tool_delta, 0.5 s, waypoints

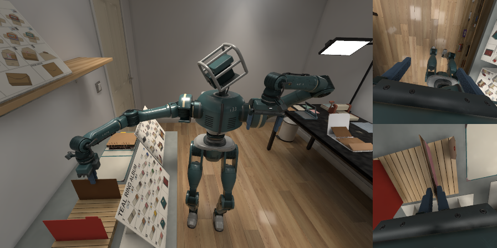R -427 633 559, 1 100 -1, -5 1 100, 12. L 346 379 642, 0 100 0, -99 0 11, 110. Base. Camera 1649, 1 50 87, 100 -2 0

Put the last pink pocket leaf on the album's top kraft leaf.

R500500498500500500488 B500500500
